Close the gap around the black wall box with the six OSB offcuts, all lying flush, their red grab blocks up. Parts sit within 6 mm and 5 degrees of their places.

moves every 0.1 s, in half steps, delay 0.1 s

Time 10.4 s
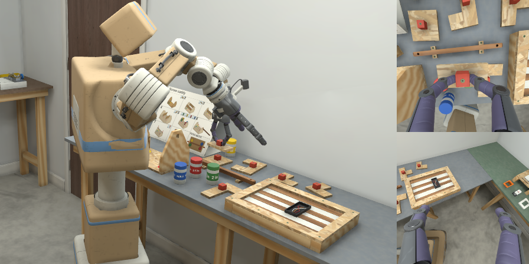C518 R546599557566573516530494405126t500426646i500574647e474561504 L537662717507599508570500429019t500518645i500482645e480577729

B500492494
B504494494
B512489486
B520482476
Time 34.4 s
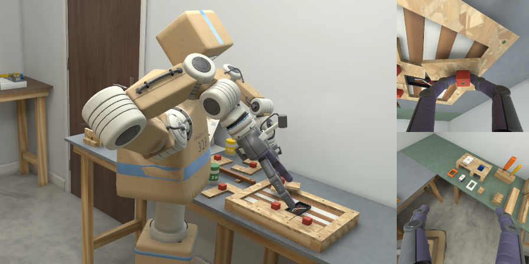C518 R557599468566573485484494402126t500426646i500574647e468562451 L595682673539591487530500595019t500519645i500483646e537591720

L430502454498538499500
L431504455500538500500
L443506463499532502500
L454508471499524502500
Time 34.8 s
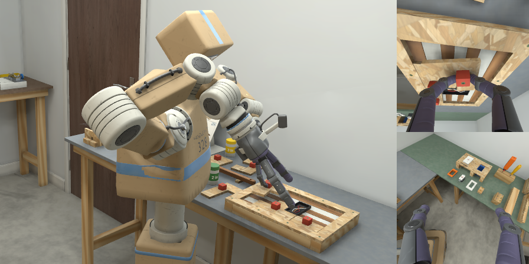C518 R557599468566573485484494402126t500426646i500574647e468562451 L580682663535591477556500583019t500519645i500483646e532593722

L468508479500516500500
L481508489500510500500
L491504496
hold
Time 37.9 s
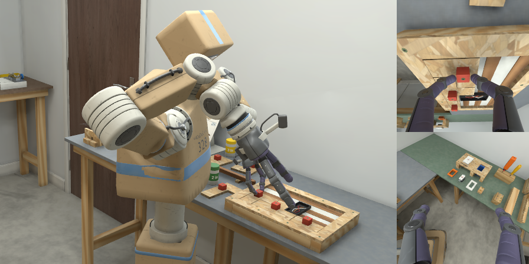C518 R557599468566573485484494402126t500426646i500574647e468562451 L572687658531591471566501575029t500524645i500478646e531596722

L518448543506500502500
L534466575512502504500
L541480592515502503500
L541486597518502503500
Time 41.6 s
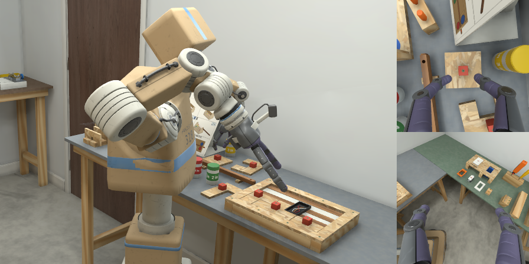C518 R555598484568573489491494401126t500426646i500574647e469562459 L540685769479595522572500569043t500530646i500470646e514593733

hold
hold
hold
hold
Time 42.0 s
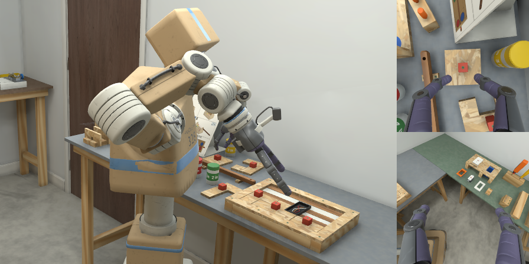C518 R556599483567573490491494401126t500426646i500574647e468562459 L541685769479595522572500569043t500530646i500470646e514593733

hold
hold
hold
L494506501
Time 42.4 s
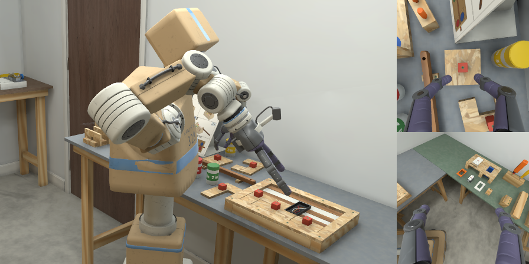C518 R556599483567573490491494401126t500426646i500574647e469562459 L541685769479595522572500569043t500530646i500470646e514593733

L491520506
L488536509
L486546512
L486544509
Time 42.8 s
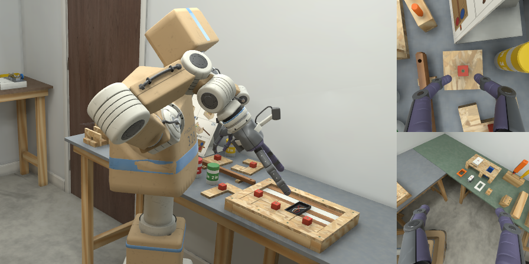C518 R556599483567573490491494401126t500426646i500574647e469562459 L539691770479595522572500569043t500530646i500470646e515595732

L490534507t500493500i500505501
L491524506t500487500i500511501
L495514504t500487499i500512500
Lt500494500i500506500
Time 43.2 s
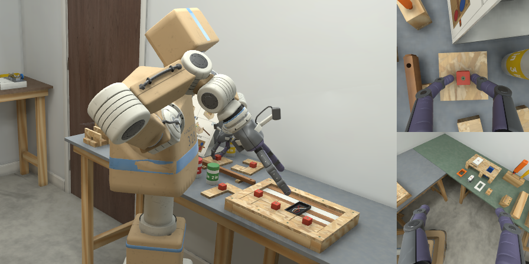C518 R556599483567573490491494401126t500426646i500574647e469562459 L538699772479595522572500569027t500521646i500477647e517599731

L497498498i500502499
Lt500493497i500512496
Lt500485494i500522491
Lt500481492i500527488
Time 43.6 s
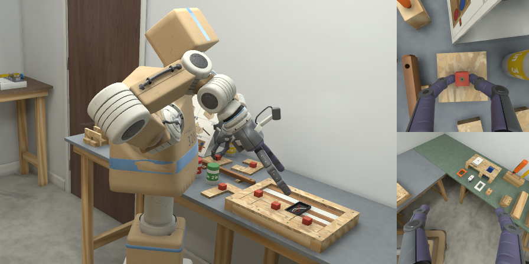C518 R556599483567573490491494401126t500426646i500574647e469562459 L537699772479595522572500569021t500518646i500480647e517600731

Lt500482492i500527488
Lt500482492i500527488
L498496499
L498490499
L498480499
L506462495500502500500
L518442489500508500500
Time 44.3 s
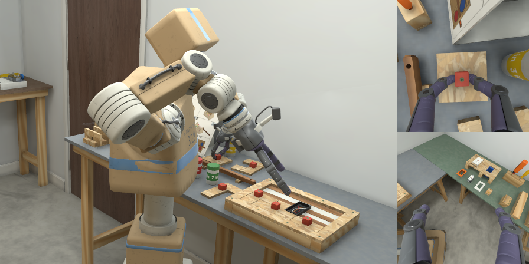C518 R556599483567573490491494401126t500426646i500574647e469562459 L537698772479595522572500569020t500517646i500480646e517599731

L537432477500516500500
L559434464502524501500
L574450453502530501500
L581470443500534500500
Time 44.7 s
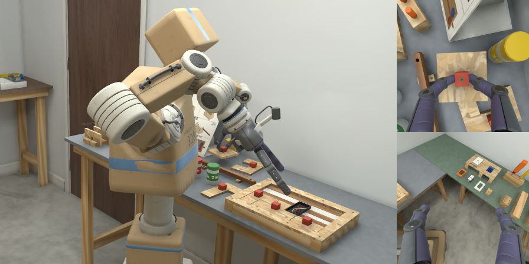C518 R556599483567573490491494401126t500426646i500574647e469562459 L545685768482595525579500561020t500517646i500480646e516594732

L582484436500538500500
L579492429500538500500
L574496426500538500500
L567496422500538500500e547490473
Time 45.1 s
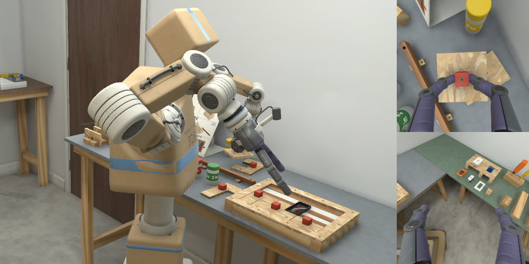C518 R556599483567573490491494401126t500426646i500574647e469562459 L563682755488595529593500538020t500517646i500480646e525592728

L562496419500538500500
L558496414498540499500
L551498411498538499500
L546496407500540500500
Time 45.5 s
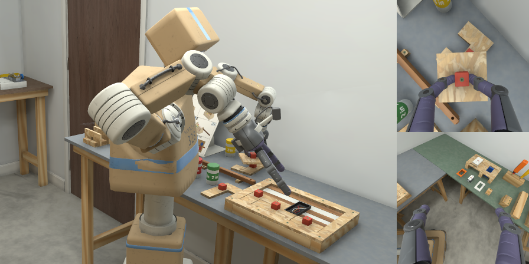C518 R556599483567573490491494401126t500426646i500574647e469562458 L577682738497595531599500510020t500517646i500480646e533591722

L538496404500538500500
L534498399499538502500
L527498398499538502500
L522496395498538499500
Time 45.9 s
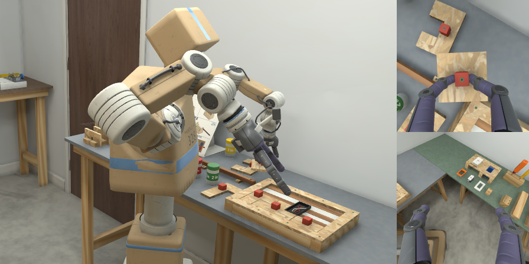C518 R556599483567573490491494401126t500426646i500574647e469562459 L587682717505595531598501481020t500517646i500480646e541590715

Re502498501 L518496391498536499500e537486453
Re500498503 L510498391500536500500e540480445
L508498392500536500500e539490444
L502502392497534500500e534498443
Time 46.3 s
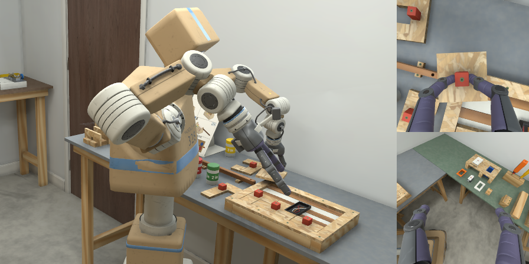C518 R556599483567573490491494401126t500426646i500574647e468561459 L592682695514595528589501455020t500517646i500480646e549588706

L498504404497528500500
L496506425500524500500
L496506448500516500500
L495508469497510500500
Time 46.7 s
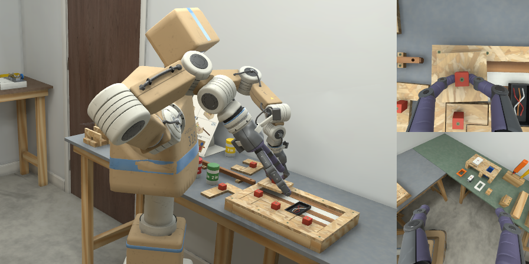C518 R556599482567573490491494401126t500426646i500574647e468562459 L592683674519595525578501437020t500517646i500480646e555588695

L496506485
hold
hold
hold
